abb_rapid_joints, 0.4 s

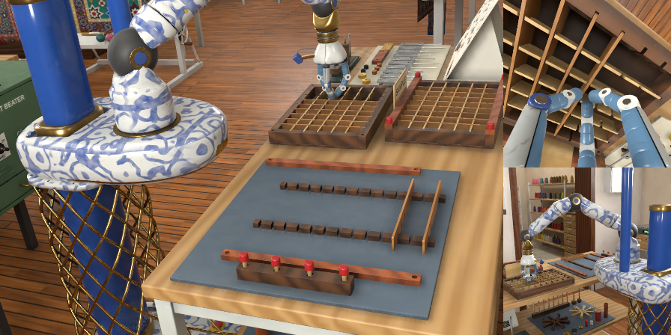R joints -51 54 11 77 -14 50 -23, 367 476 59, 3 0 -100, 0 100 0, 9, tips 0 -16 146, 10 6 145, -9 5 146. Torso joints 578. Base. Camera 871 -1140 671, -39 81 -44, 92 38 -12
MoveAbsJ [-51.0,53.9,11.3,76.6,-14.3,50.1,-23.2], vmax, fine, tool0;
g_MoveTo 9.2;
Set_thumb [0.0,-16.4,145.6];
Set_index [9.5,5.8,144.8];
Set_middle [-8.8,5.2,145.7];
Set_torso [578.2];
Set_base [0.0,0.0,0.0];

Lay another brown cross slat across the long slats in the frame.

MoveAbsJ [-50.8,53.6,11.4,76.8,-14.2,50.3,-23.4], vmax, fine, tool0;
g_MoveTo 15.3;
Set_thumb [0.0,-15.4,146.6];
Set_index [13.5,7.8,146.8];
Set_middle [-13.8,8.2,146.7];
